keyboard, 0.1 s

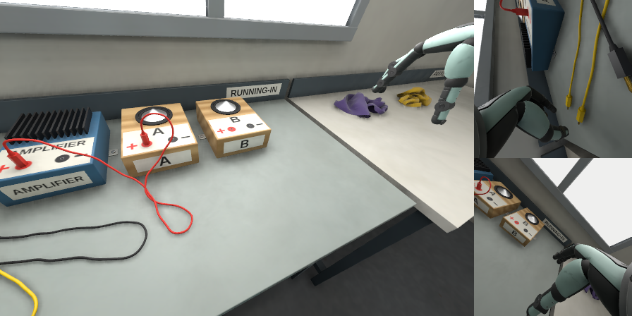R 272 99 258, 0 100 0, -28 0 96, 81, tips 13 -10 103, 18 89 104, 3 90 105. L -629 299 177, -62 71 34, -48 0 -88, 19, tips 13 -17 105, 13 -61 105, 5 -37 62. Base. Head -17 25. Camera 359, 7 69 72, 100 -10 0

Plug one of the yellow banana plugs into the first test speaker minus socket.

L> a2 f11 w1 x10
